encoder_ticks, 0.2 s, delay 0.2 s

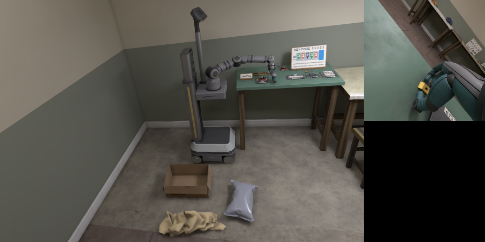R joints 143 -76 121 40 20 81 91, 618 71 -1, 0 0 -100, 13 -99 0, 16, tips 14 19 91, 14 59 91, 6 37 62. Torso joints 447. Base. Camera 341 -2062 948, -26 81 -52, 96 21 -16
3679,1180,3427,2506,2273,2966,3088,16,14,19,91,14,59,91,6,37,62,447,0,0,2048

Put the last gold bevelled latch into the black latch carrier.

3679,1176,3427,2504,2274,2964,3091,11,14,24,90,14,55,92,6,37,61,447,0,0,2048
